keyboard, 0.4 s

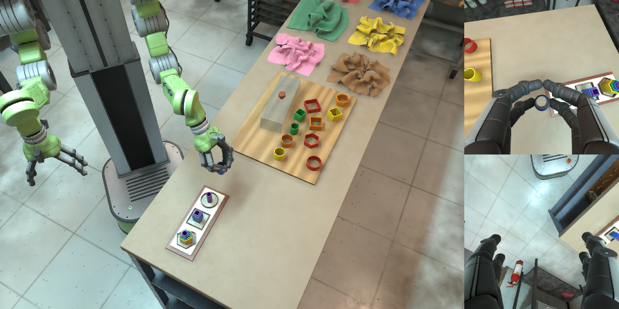R -530 964 624, 4 99 -11, 98 -1 22, 126, tips 18 -74 147, 18 74 147, -18 74 147, -18 -74 147. L -52 1082 718, 41 84 -36, -66 0 -75, 0, tips 18 9 143, 18 -6 143, -18 -18 146, -18 19 146. Base. Camera 1237, -2 82 58, 100 2 0

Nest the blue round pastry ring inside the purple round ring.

L> a36 f25 s53 e7
